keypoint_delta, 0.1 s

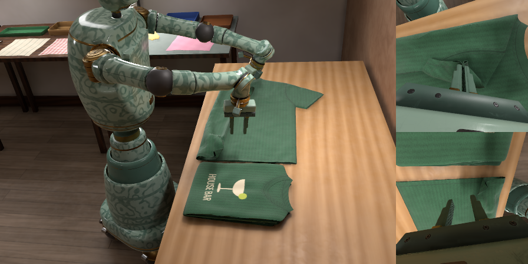R 68 862 1269, -9 100 2, -100 -8 -1, 38. L 128 938 1755, -47 88 8, 54 22 81, 4. Base. Camera 993, -5 56 83, 100 10 0

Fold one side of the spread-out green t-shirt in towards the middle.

R500500500 L491486503502501505498499496 B500500500
